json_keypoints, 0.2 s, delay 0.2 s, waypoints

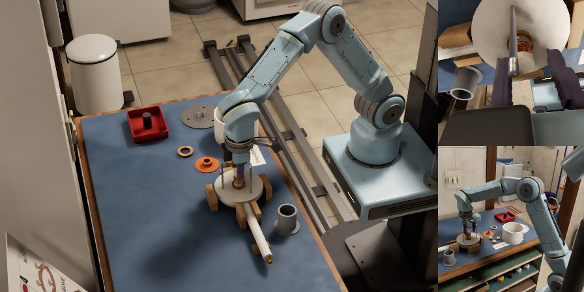R 544 228 985, 0 0 -100, -2 -100 0, 38. Camera 911 1550 2172, -18 -76 -62, -97 26 -3
{"arm": {"points": [543.6, 227.7, 1104.6, 544.5, 257.2, 984.7, 543.6, 199.0, 984.5]}}

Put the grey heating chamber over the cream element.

{"arm": {"points": [543.7, 231.3, 1134.2, 544.6, 261.0, 1014.4, 543.6, 202.8, 1014.0]}}
